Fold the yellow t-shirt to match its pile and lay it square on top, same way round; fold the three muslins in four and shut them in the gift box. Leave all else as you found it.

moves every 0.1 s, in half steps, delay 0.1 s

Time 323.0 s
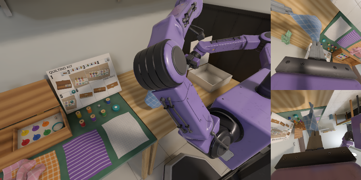C542 R567618416434549442566500425002e684579435 L538579392482598512446500416001e514537310

R571466506525508471500 L508530465495486490500e473520489
R569464505525508471500 L511528467495486490500e478516486
R564464501523508471500 L511528467493486491500
R560464498523508469500 L511528467495488490500
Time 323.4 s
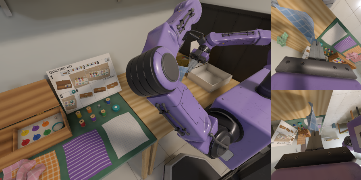C542 R580612417441567454562500421002e694571427 L540584387487599508453501412001e510541308

R556466496523506467500 L511528469495486490500
R552466494524506465500 L509528469495486490500
R549466491524506465500 L507528469495486492500e486510485
R549464489524506465500e501456472 L507526471495486492500e483516488
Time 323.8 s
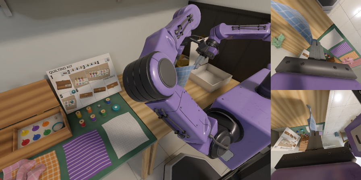C542 R587607416451579464559500419002e697566423 L542588382492600505458501409001e509541305

R551462487524506465500e496462478 L507526471495484492500e479520490
R549462485526506463500e490466483 L507526473493484493500e479520492
R546460483526506463500e484464484 L505526473493484493500
R542462481524506463500e478462486 L501526474493484493500
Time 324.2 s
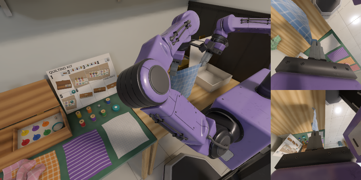C542 R594601413465591476556500417002e696560419 L544592378498600503465502406002e506544304

R533470486519504472500e483472488 L498518478
Re489482493
L489506491
hold
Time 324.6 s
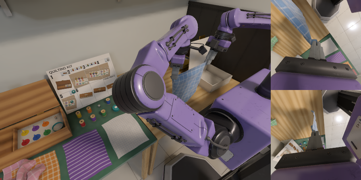C542 R597596410476596485554501416002e694555418 L546595376503600502470502405002e503547302

hold
hold
hold
hold
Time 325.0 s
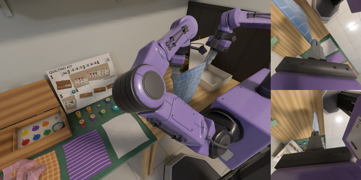C542 R597596410476596485554500416002e693555418 L546595376503600501470502405002e503547302

hold
hold
hold
hold
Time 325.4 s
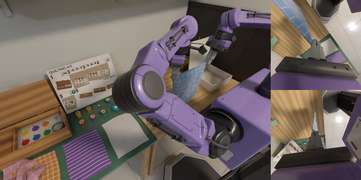C542 R597596410476596485554500416002e693554418 L546595376503600501470502405002e503547302

hold
hold
hold
hold
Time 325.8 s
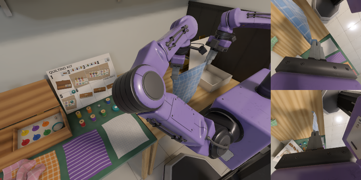C542 R597596410476596485554500416002e693554418 L546595376503600502470502405002e503547302

hold
hold
hold
hold
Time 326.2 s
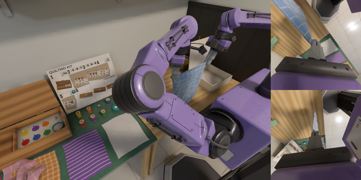C542 R597596410476596485554500416002e693554418 L546595376503600502470502405002e503547302

hold
hold
hold
hold
hold
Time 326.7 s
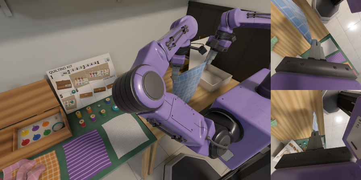C542 R597596410476596485554500416002e693554418 L546595376503600502470502405002e503547302

hold
hold
hold
hold
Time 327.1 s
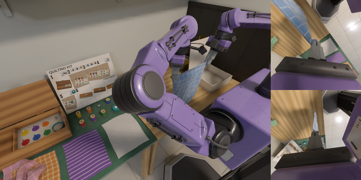C542 R597596410476596485554500416002e693554418 L546595376503600502470502405002e503547302

R509500507502498496500 L492502501494492497500
Re499506506 L498504504491488487500
R507500505 L501506506489484477500
Re497512512 L501506506491482473500
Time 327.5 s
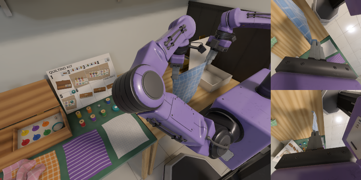C542 R597596410477596485554500416002e693555418 L546595376508600500473502404002e503547302

L500506504493482471500
R502500502 L500504502495482468500
R502500500 L502504500494482466500
R500500500 L500502502496482466500
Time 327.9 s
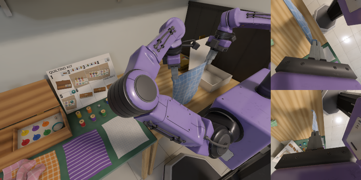C542 R598596410478596486554500416002e693556419 L547596377525597498483502402001e500550302

L500502502496482464500
R500498498 L498502502496484464500
R498498498 L498504500496484464500
L498502500496484464500e474546479
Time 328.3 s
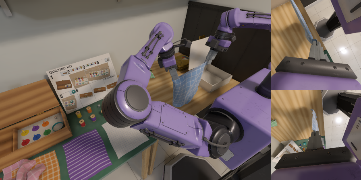C542 R598596410478597486554500416002e693556419 L548596378544590499493503400001e496555300

R498500498 L496502498498482464500
L492500499498482464500
R498500496 L488502499498482464500
L486500498498484466500
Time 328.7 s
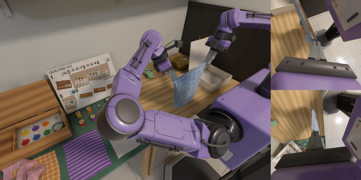C542 R597596410478597486554500416002e692556419 L547597377560580503502502400001e492562296

L490502497497488474500
hold
hold
hold
